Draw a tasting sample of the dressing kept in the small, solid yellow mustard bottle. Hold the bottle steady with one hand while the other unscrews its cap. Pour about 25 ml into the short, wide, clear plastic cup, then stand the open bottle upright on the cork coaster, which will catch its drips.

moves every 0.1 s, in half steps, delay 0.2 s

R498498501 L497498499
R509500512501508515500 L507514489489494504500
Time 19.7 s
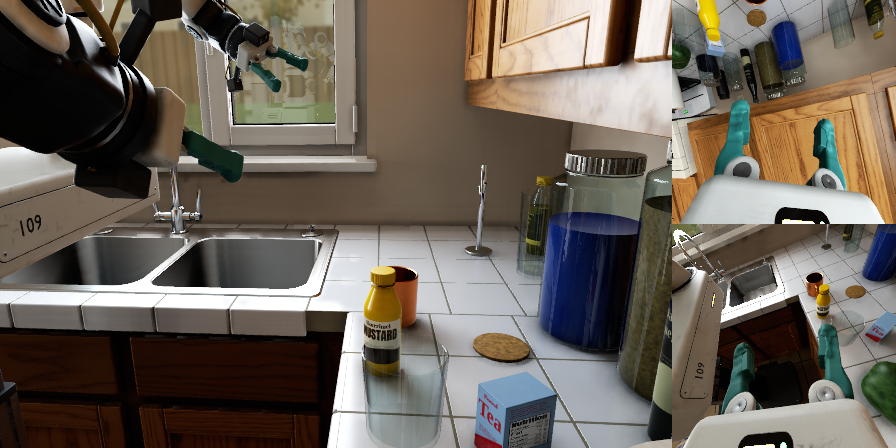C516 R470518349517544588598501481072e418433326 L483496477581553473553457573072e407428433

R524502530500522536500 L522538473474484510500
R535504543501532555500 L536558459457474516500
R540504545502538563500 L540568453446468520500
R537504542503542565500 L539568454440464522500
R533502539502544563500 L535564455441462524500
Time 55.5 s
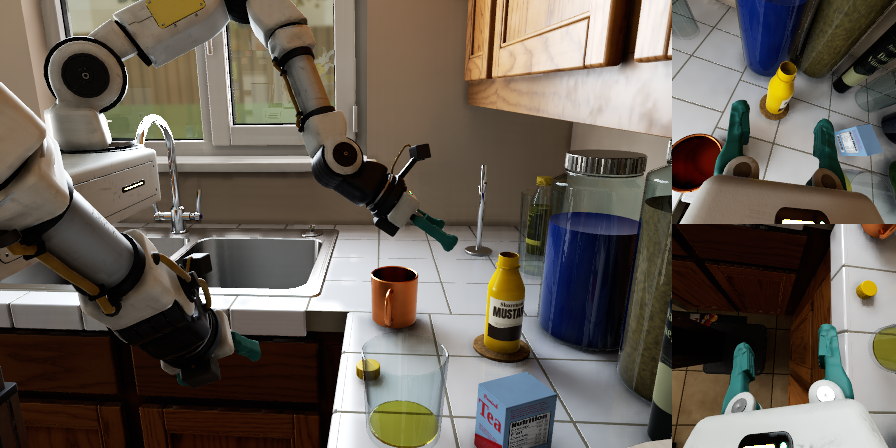C516 R465584381510573568595473516072e446489295 L544557426582557500500501400072e466463453

hold
hold
hold
hold
hold
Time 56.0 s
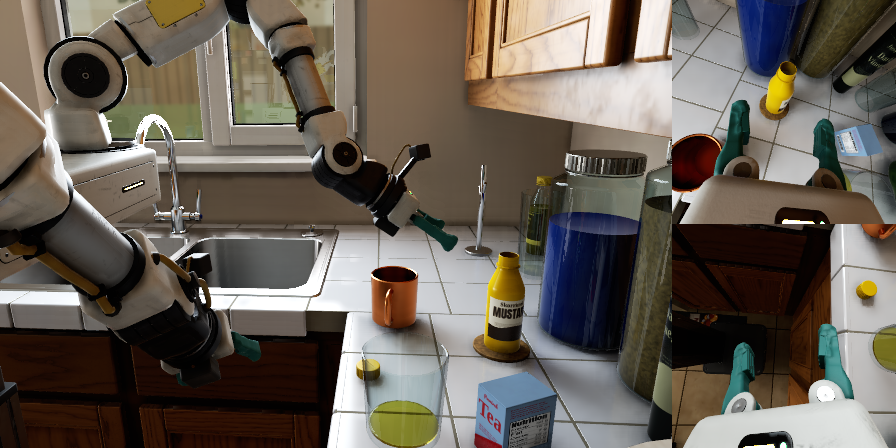C516 R465584381510573568595473516072e446489295 L544557426582557500500501400072e466463453

done
